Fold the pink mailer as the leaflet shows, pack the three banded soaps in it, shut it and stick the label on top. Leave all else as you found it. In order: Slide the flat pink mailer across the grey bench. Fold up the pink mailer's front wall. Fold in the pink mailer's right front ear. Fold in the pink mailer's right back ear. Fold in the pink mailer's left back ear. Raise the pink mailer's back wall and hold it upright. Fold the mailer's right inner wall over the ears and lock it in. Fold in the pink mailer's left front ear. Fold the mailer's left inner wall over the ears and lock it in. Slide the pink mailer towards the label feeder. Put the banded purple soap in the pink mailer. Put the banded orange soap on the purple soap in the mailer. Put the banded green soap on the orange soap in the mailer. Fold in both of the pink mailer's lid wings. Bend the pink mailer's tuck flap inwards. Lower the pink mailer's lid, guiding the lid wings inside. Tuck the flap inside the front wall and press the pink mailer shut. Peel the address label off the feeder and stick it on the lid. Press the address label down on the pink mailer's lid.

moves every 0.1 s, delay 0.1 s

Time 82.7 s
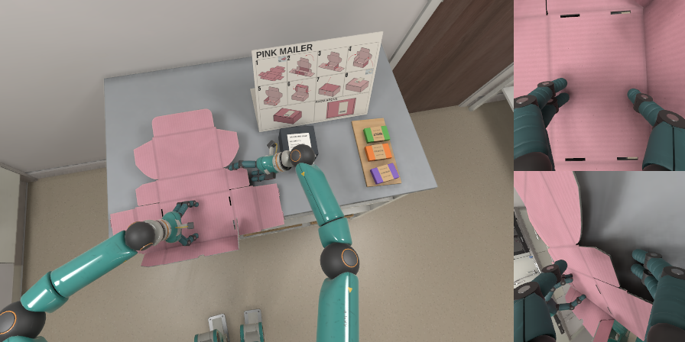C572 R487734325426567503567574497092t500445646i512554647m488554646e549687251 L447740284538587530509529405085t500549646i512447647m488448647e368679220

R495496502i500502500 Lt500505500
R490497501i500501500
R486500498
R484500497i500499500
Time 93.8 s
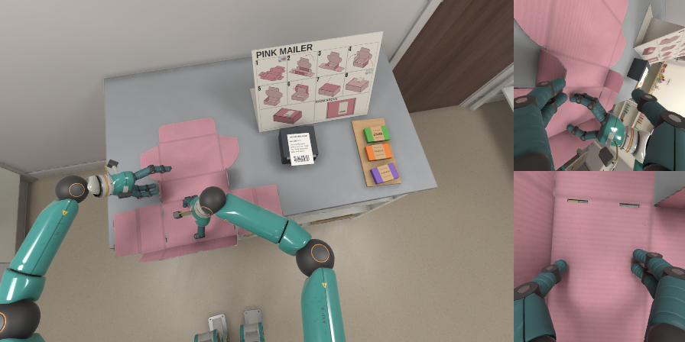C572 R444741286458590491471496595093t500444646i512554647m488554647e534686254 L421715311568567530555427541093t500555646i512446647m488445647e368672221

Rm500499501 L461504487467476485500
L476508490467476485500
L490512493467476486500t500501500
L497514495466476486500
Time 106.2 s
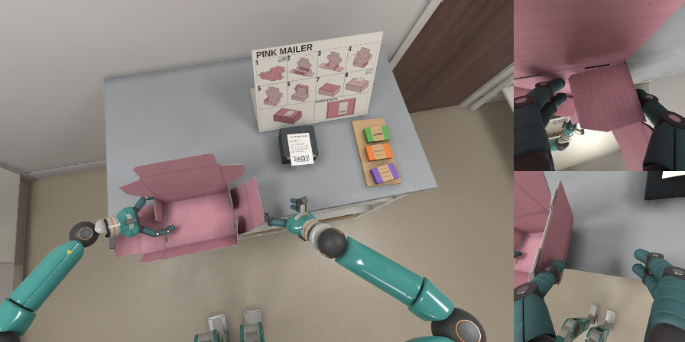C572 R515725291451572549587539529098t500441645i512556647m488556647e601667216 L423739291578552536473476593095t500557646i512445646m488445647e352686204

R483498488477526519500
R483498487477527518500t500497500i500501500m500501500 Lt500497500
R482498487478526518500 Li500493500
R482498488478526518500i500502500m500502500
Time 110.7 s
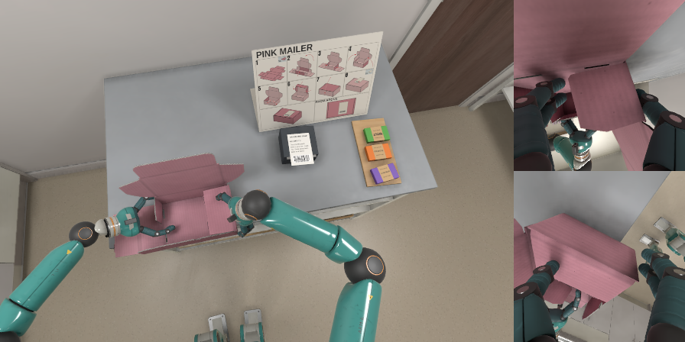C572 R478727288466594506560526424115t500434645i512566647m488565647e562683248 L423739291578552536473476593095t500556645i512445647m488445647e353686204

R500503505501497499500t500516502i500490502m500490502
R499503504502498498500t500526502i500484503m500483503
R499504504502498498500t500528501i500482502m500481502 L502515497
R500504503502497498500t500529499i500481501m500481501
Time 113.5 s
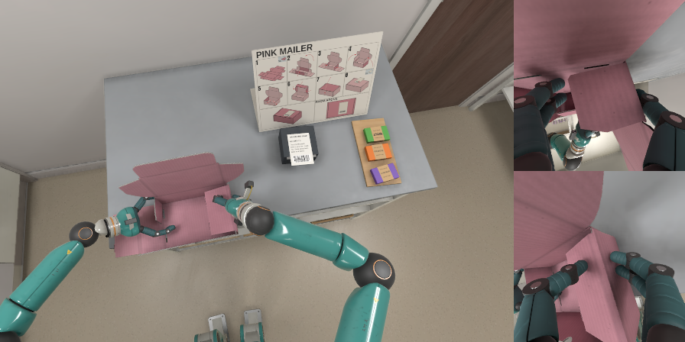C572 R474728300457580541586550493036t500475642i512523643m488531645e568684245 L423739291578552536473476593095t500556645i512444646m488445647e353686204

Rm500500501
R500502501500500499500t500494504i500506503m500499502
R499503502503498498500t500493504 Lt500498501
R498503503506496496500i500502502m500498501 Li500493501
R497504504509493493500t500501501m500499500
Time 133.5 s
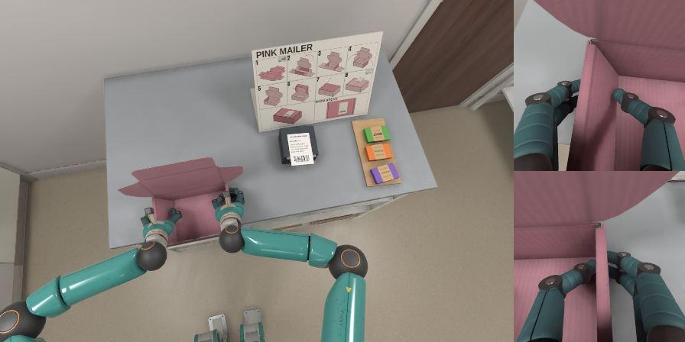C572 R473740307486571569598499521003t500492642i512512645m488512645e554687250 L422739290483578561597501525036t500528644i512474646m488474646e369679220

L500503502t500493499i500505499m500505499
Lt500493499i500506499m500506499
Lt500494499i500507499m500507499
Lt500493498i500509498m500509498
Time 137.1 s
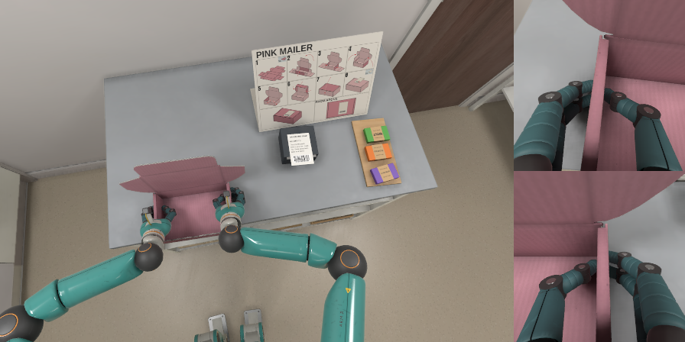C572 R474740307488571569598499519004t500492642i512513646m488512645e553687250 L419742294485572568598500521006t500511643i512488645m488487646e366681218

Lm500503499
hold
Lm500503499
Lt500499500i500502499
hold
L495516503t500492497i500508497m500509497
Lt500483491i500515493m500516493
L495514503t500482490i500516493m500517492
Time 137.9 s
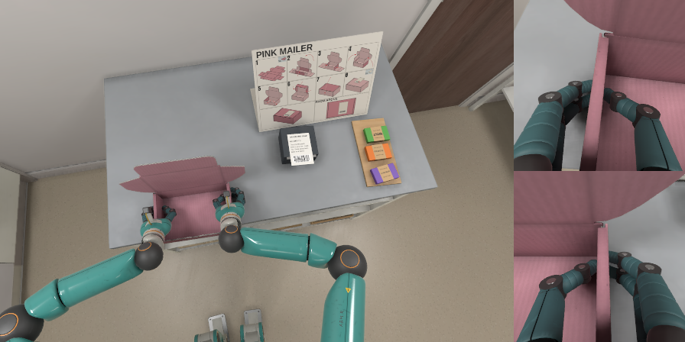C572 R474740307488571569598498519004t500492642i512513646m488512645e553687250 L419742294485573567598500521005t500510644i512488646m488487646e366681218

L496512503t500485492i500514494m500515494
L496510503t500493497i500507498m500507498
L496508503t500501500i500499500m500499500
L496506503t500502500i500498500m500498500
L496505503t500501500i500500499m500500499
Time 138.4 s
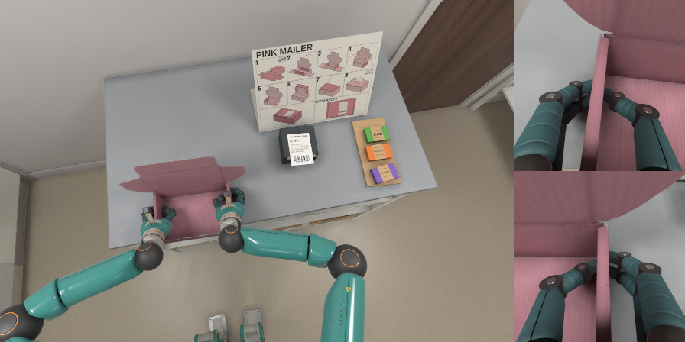C572 R474740307488571569598498519004t500492642i512513646m488512645e553687250 L419742294485573567598500521005t500510644i512489646m488488646e366681218

L496501503i500499500m500499500
L496498503t500501500
L497495503t500508501i500493501m500493501
L498495502t500511501i500493501
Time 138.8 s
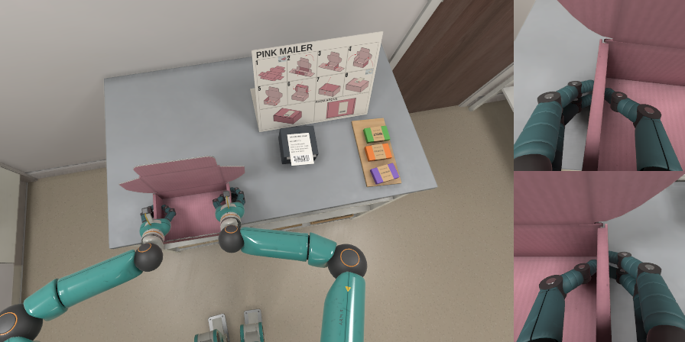C572 R474740307487571569598499519004t500492642i512513645m488512645e553687250 L418741294485571569598500521009t500512644i512487645m488486646e365681218

L500497501t500511501i500493501
Lt500505501m500497500
Lt500501500
Lt500499500
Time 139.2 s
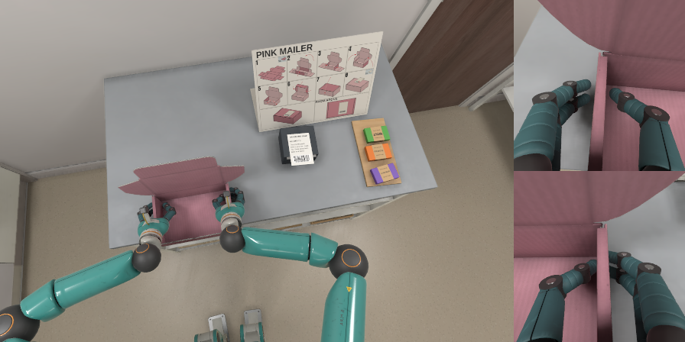C572 R473740307485571569598500521003t500492642i512513645m488512645e554687250 L418738295485570570598500521026t500523645i512480647m488480647e364680217

hold
hold
L500503500
L500504500
hold
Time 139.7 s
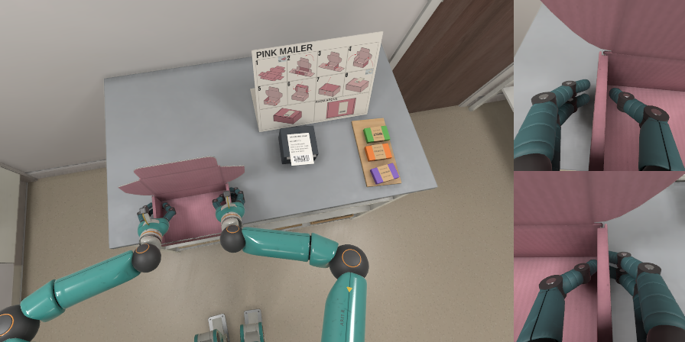C572 R473740307485571569598500521003t500492642i512513645m488512645e554687250 L418738295485570570598500521026t500523645i512479647m488479647e364680217

hold
Li500501500m500501500
Rt500516491i500483493m500485493 L501502501500501500500t500498500i500502500m500502500
Rt500514493i500485494m500487494 L501503502t500494499i500505499m500505499
Rt500512494i500487495m500488495 L500503502t500499500i500501500m500501500
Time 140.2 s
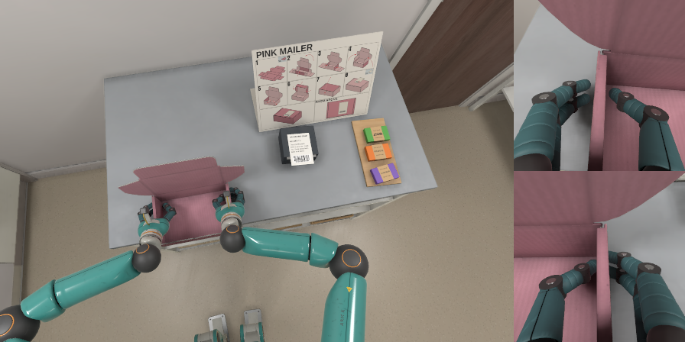C572 R473740307485571569598500521004t500492642i512513645m488512645e554687250 L418739295485570570598500520025t500522645i512480647m488480647e364680217

Rt500511495i500488496m500489496 L500502503500501500500t500495499i500504499m500504499
Ri500489496m500490496 L500502503t500498501i500502501m500502501
Rt500510495 L500502502t500498500i500501500m500501500
Ri500490496m500491496 L501502502t500494498i500505498m500505498
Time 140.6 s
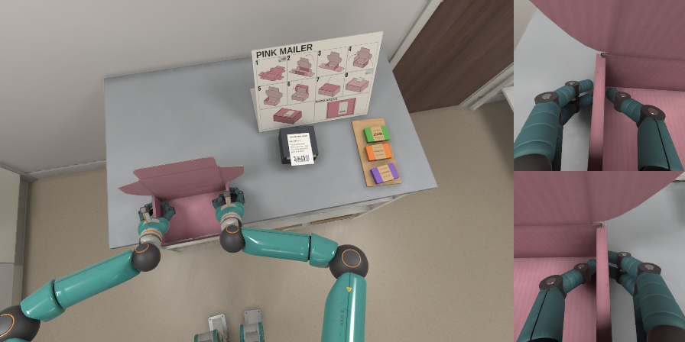C572 R473740307485571569598500521004t500491642i512513646m488512645e554687250 L418739295486569571598500519017t500517645i512484646m488483646e364680217

Rt500509495 Lt500496500i500505500m500505500
L500502501500501500500
Rt500509496m500491497 Lt500498502i500497501m500497501
Lt500497501i500497500m500497500
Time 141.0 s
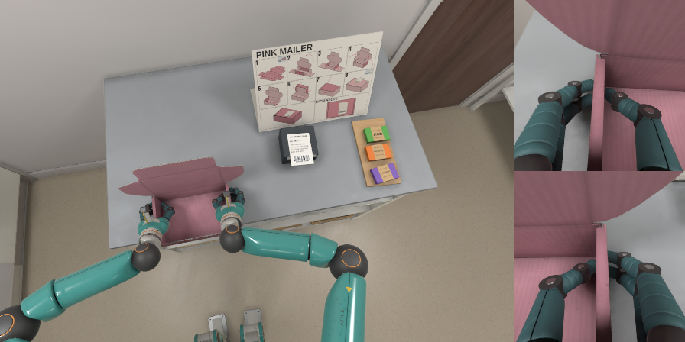C572 R473740307485571569598500521005t500491642i512513646m488512645e554687250 L418740295487569571598500519010t500513645i512487647m488486647e364680217

L501501502t500498499i500503499m500503499
Lt500492496i500510497m500510497
Lt500488493i500514495m500514495
Lt500488494i500513495m500513495
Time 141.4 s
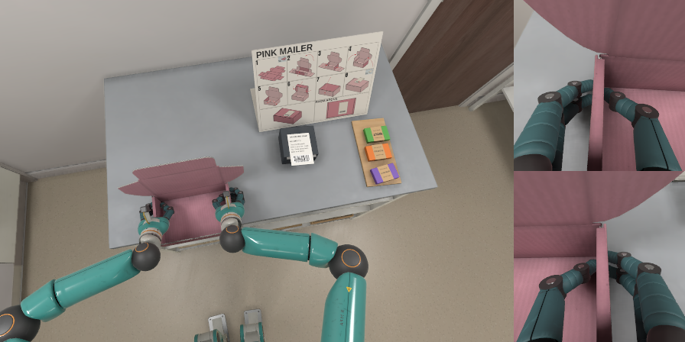C572 R473740307485571569598500521005t500491643i512513646m488512645e554687250 L418740296487569571598500519006t500510644i512487646m488487646e364680217

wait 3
R502508500 L501500501
R502506500t500508496 L501498501
R502503500 L501496501
R501499500 L501495500
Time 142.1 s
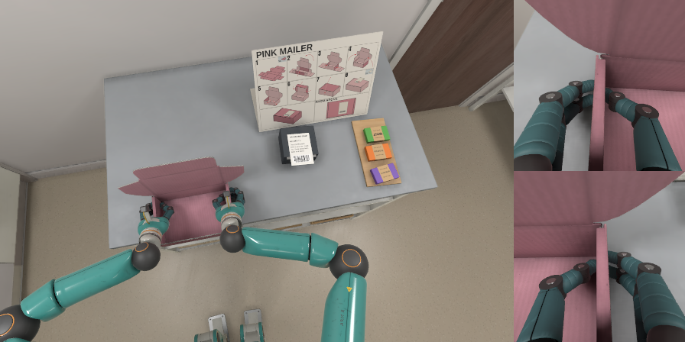C572 R473740307485571569598500521005t500491643i512513646m488512645e554687250 L418739296486570571598500519005t500510644i512488646m488488646e364680217

R501496500t500510496i500489496m500490496 L500496500
R500494500 L500497500
R500494500
R500496500
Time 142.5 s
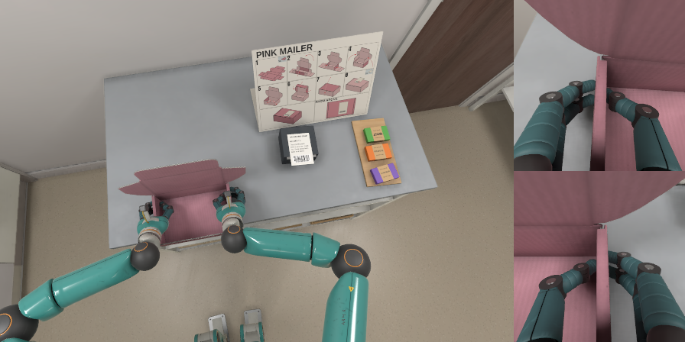C572 R474738307484570570598500522005t500491643i512513646m488512646e556686250 L418737296487569571598500519004t500510644i512488646m488488646e364679217

hold
R499501499
hold
hold
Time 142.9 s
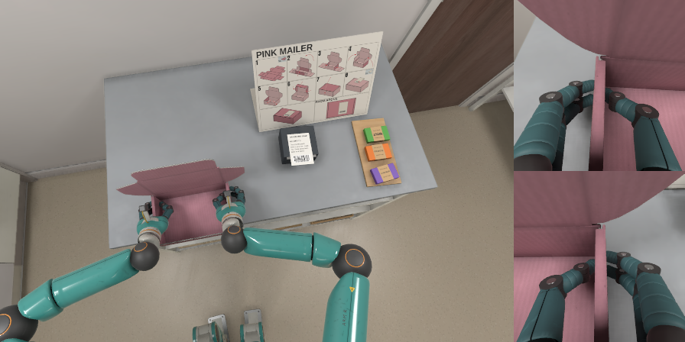C572 R474737307484569570598500522005t500491643i512513646m488512646e556685250 L418737296487569571598500519004t500510644i512488646m488488646e364679217

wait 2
R500501500 B503498500
B509493500
B518486500
B527478500
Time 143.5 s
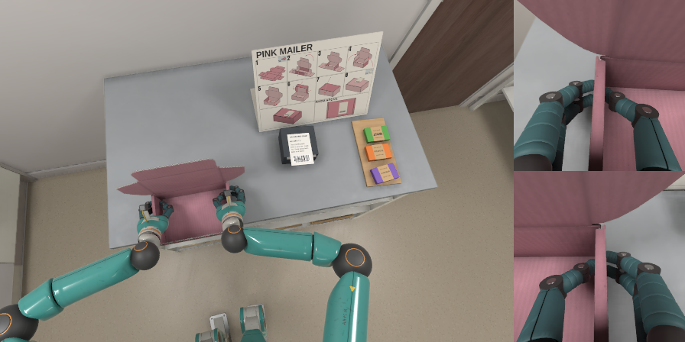C572 R474736308484569570598500522005t500491643i512513646m488512646e557686252 L418736297487569571598500519004t500510644i512488646m488488646e365679219

B534473500
B539470501
B540468501
B538469500
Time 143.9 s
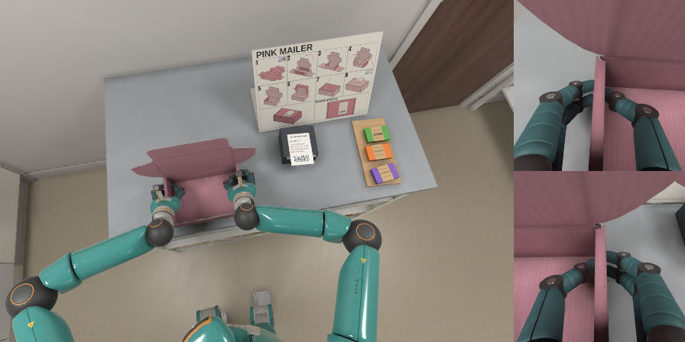C572 R483737325484569570598500522005t500491643i512513646m488512646e565686268 L427737314487569571598500519004t500510644i512488646m488488646e373679235

B535472500
B529477501
B521484501
B512491500
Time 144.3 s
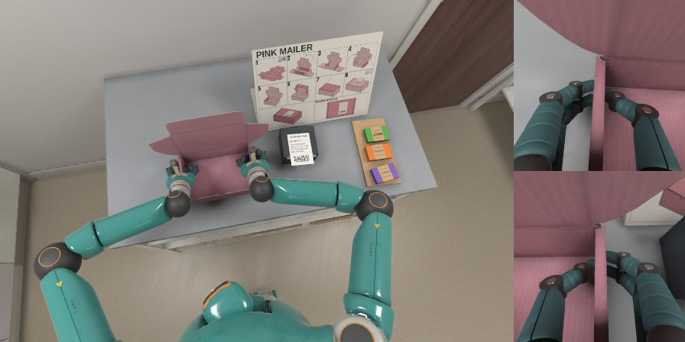C572 R493737343484570570597500522005t500491643i512513646m488512646e575686286 L437737332486569571598500519004t500510644i512488646m488488646e383679252

hold
hold
hold
hold
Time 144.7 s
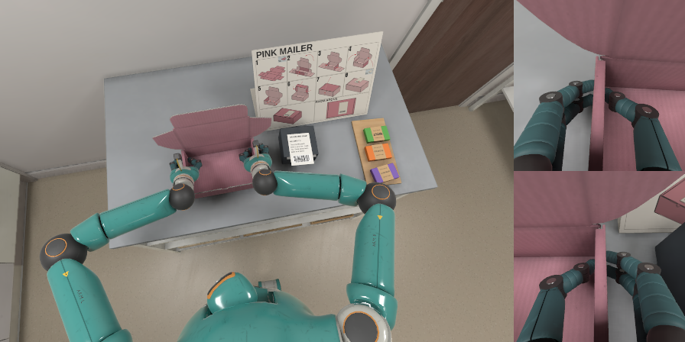C572 R494737346484570570597500522005t500491643i512513646m488512646e576686289 L438737335486569571598500519004t500510644i512488646m488488646e385679256

hold
hold
hold
R500502500t500511495m500491497 L500502500
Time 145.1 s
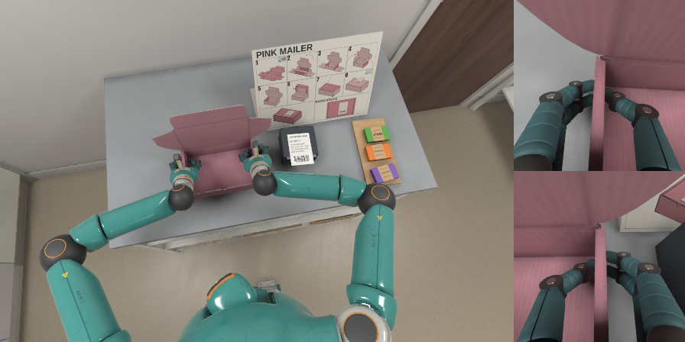C572 R494737346484570570597500522005t500491643i512513646m488512646e576686289 L438737335486569571598500519004t500510644i512488646m488488646e384679256

R500504500t500518490i500484494m500485494 L500504500t500482490i500517493m500517492
R500506500t500522486i500480491m500481491 L500506500t500477487i500521491m500521490
R500506500t500522487 L500506500t500479488i500519491m500520491
Rt500520488i500482492m500483492 L500504500t500482491i500516493m500517493
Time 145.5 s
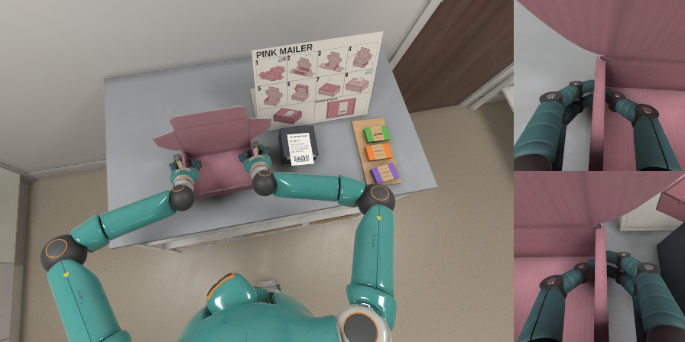C572 R494739346484570570597500522004t500491643i512512646m488512646e576686289 L438739335486569571598500519004t500510644i512489646m488489646e385680256

R500502499t500515492i500486495m500487495 Lt500487494i500511496m500511496
Rt500505498i500495499m500496499 Lt500496498i500504499m500504499
Rt500499500i500501500m500501500 Lt500501500i500499500m500499500
Rt500498500i500501500m500501500 L500500500t500502500i500498500m500498500
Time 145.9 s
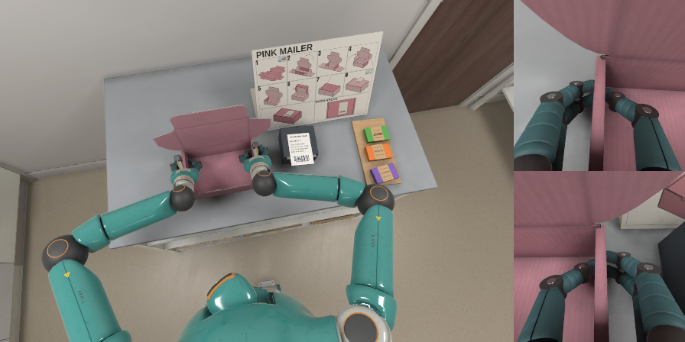C572 R494739346484570570598500522004t500491643i512513646m488512646e576687289 L438740335486569571598500519004t500510644i512489646m488489646e385680256

Lm500498499
hold
Rt500498499i500502499m500502499 Lt500503499i500497499m500497499
hold
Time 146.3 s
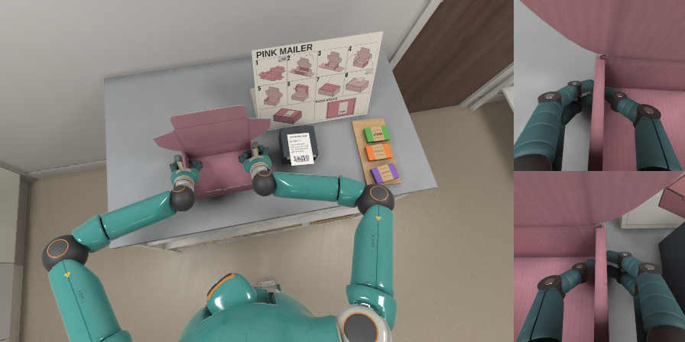C572 R494740345484570569597500522009t500489643i512515647m488514646e576687289 L438740335487569571598500519009t500512644i512486646m488486646e385680256

Ri500502499m500502499 Lm500498500
Rt500498501i500501500m500502500 Lt500503501i500498501m500499501
R501498500t500494502i500503501m500504501 L500498499t500505502i500496501m500497501
R501487497t500493502i500503501 L501486496t500505502m500497501
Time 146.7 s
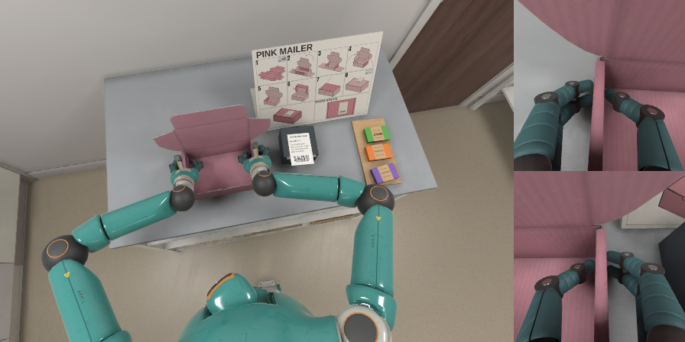C572 R494740345484570570597500522012t500487643i512517646m488516645e576687289 L438740335487569571598500519014t500515644i512484646m488484646e385680256

R502473493t500492502i500505501m500505501 L502473492t500506501i500495500m500495500
R502467490 L502468490m500496500
R502468490t500494501i500505500m500505500 L502469490t500504500i500496500m500496500
R502470492 L502471492t500504500i500497500m500496500
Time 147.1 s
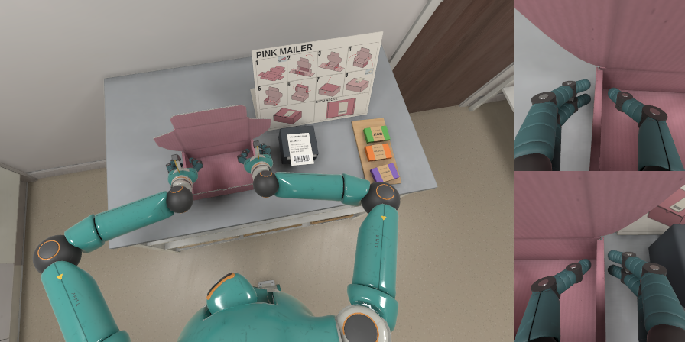C572 R495730343484569570597500523024t500479645i512520647m488520646e578682289 L439730332487569571598500519025t500522645i512479646m488480646e383675255

R502472494t500496500i500504500m500504500 L502472493t500504500i500496500m500496500
R501474494t500496500i500504500m500504500 L501474494t500504500i500496500m500496500
R503477494t500496500i500504500m500504500 L499477494500501500500t500504500i500496500m500496500
R512486493496500499500t500496500i500504500m500505500 L489484492500507500500
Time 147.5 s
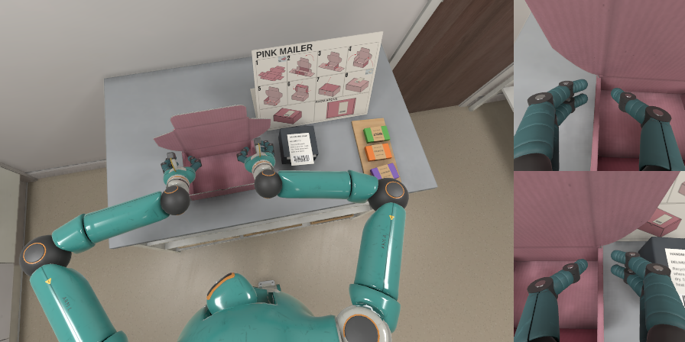C572 R496717339484569570597500523034t500474645i512525647m488525646e580675290 L440717328487569571598500519034t500526645i512475646m488475646e381668254

R521495491492500498500t500496500i500504500m500504500 L480491490499514500500t500504500i500497500m500496500
R524499491490500497500t500495500i500505500m500505500 L475494489499518500500e468484461
R525500491490500497500 L474494489500518500500t500503500i500497500m500497500e471483459
R526499491490500498500t500495500i500505500m500505500 L474495489499518500500m500498500
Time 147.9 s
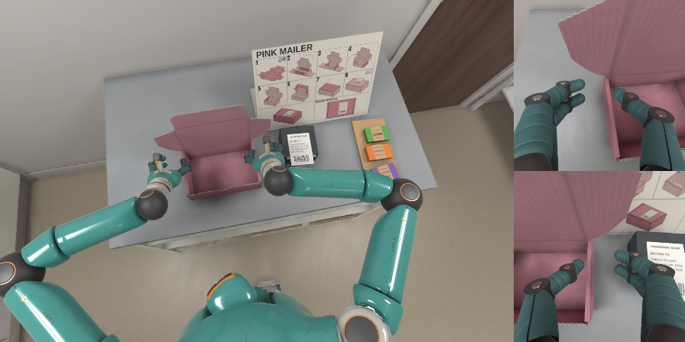C572 R503714335485576563597500523043t500469645i512529647m488530646e586671287 L432712324499570572600500501041t500530645i512472646m488471646e370662243

R526500491490500498500i500504500 L475496489499518500500t500503500i500497500m500497500
R527499491490500497500t500494500i500506500m500506500 L474493489500518500500
R529500491490500497500t500496500i500504500m500504500 L475494489499517500500i500497500m500497500
R535500493492500498500t500494500i500506500m500506500 L480495492499514499500
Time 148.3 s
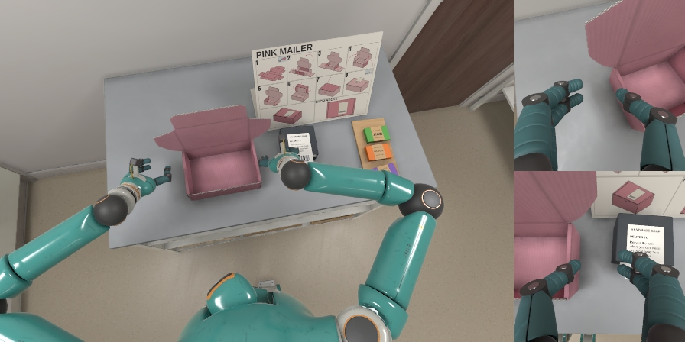C572 R515714331488585551597500523053t500464645i512534647m488534646e595666283 L421709319518570569596501474047t500533645i512469646m488469646e361656225

R542502496493499498500t500496500i500504500 L486496495500510499500t500501500
R547502497493499498500t500494500i500506500m500506500 L493498497500506500500
R549501497494499498500t500497500i500504500m500504500
R549501497494499498500t500494500i500506500m500506500
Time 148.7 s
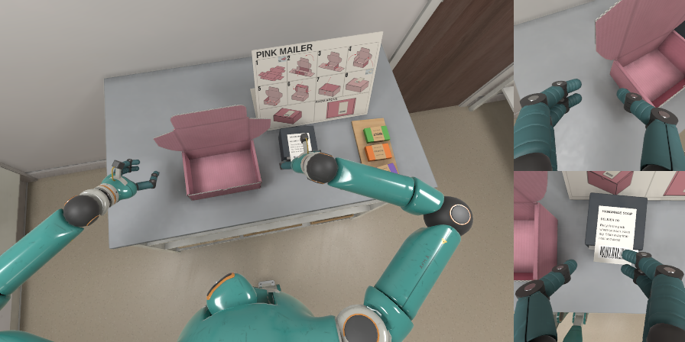C572 R533714328490591541597500524064t500459645i512540647m488540646e607662273 L415708316529571564591500459050t500534645i512467646m488467646e358652217

R549501497494500498500t500497500i500504500m500504500 L501500500
R550502497494500498500t500494500i500506500m500506500
R549502497494499498500t500497500i500504500m500504500
R549501498494499498500t500494500i500506500m500506500
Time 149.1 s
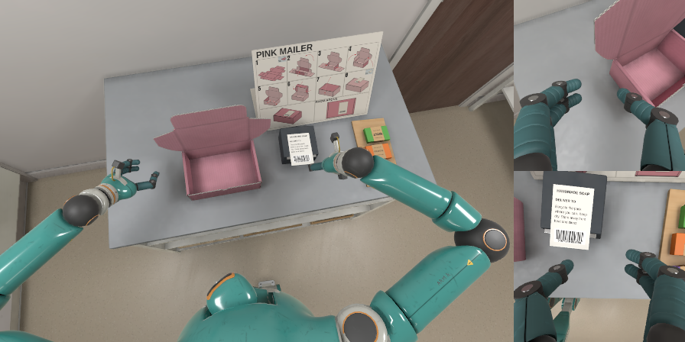C572 R555715326492594533597500525074t500454645i512545647m488545646e618656260 L415708316530571564591500459050t500534645i512467646m488467646e358652218

R549501498494499499500t500496500i500503500m500503500
R549502497494499499500t500494500i500506500m500506500
R549501496494500498500t500497500i500503500m500503500
R549501497494500498500t500494500i500506500m500507500
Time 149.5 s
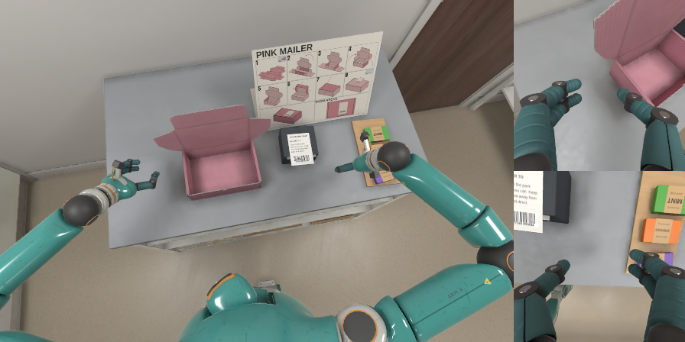C572 R577715325493597524596501527085t500448645i512550647m488550647e623651249 L415708316530571564591500459050t500534645i512467646m488467646e358652218

R548503498495499498500t500498500i500502500m500502500
R547511502496499498500t500494500i500506500m500506500
R544518506497500499500t500498500i500503500m500502500
R534522509498500499500t500496500i500505500m500504500e499505506
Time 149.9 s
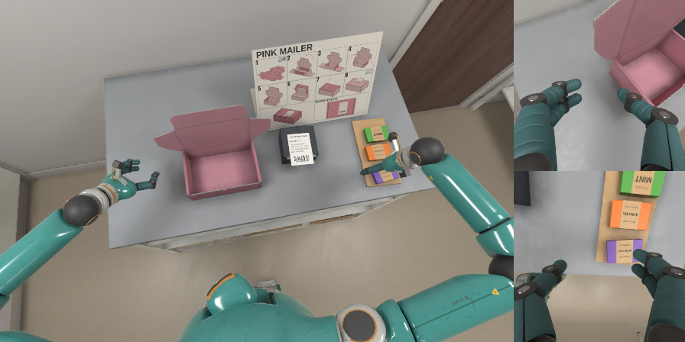C572 R598717324495598517596500528094t500444646i512555647m488555647e625649244 L415708316530571564591500459050t500534645i512467646m488467646e358652218

R524520509
R511511506
hold
Rt500499500m500501500
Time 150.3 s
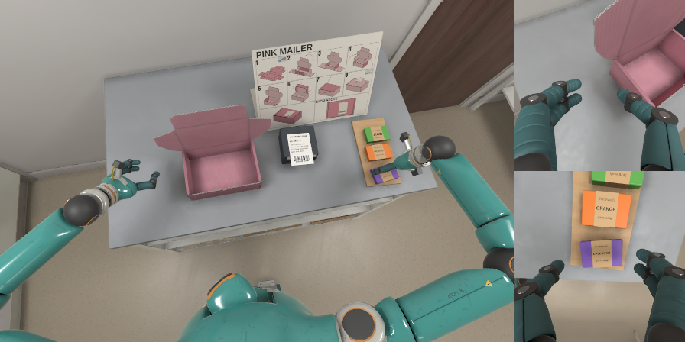C572 R609725327496599515596500528102t500440646i512559647m488559647e625651246 L415708317529571564591500459050t500534645i512467646m488467646e358652218

hold
hold
hold
R500499500 L500499500
R500498500 L500498500
